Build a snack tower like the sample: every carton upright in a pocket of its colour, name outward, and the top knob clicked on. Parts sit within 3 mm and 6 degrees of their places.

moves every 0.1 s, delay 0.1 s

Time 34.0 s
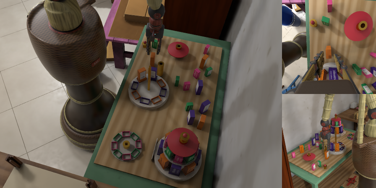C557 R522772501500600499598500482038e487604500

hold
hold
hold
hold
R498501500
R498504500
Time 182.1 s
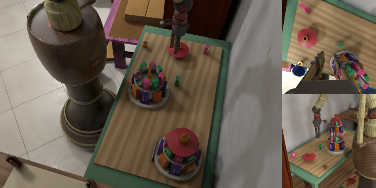C557 R552750486499600499515499401034e486598492

R556523539501477499500
R556524538501477498500
R556524538501477498500
R556523538501477499500
R556523538501477499500
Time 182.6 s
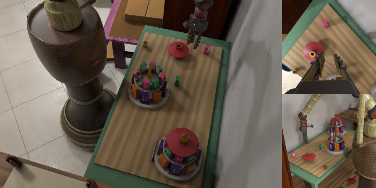C557 R580762506499600499552500415034e504620503

R553524536501479498500
R547526533501481498500
R535525525500485498500
R522524516500490498500
R510516507501495498500
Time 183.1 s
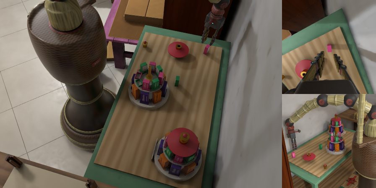C557 R605775523499600499578501437034e516649512

R502507501
hold
hold
R498499500
hold
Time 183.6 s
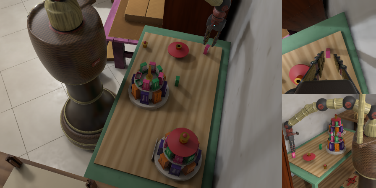C557 R608779524500600500581500441034e518656513

hold
R498499500
R497502500
R496510501
R496516501
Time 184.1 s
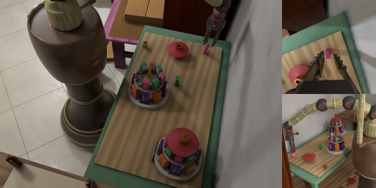C557 R608780525500600500581500441034e518656513

R496520501
R498519500500501500483
R498514500
R498506500
R498500500
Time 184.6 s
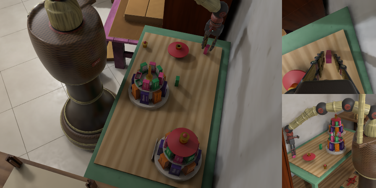C557 R608790525499600500580501440034e518665513

hold
hold
hold
hold
hold
R498497500
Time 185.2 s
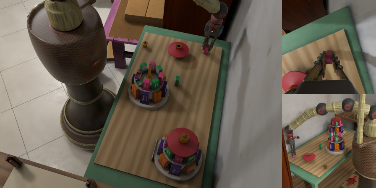C557 R608790525500600500580500440019e518665513

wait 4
R497497500
hold
hold
hold
R498496499
R496493499
R489485496500499499500
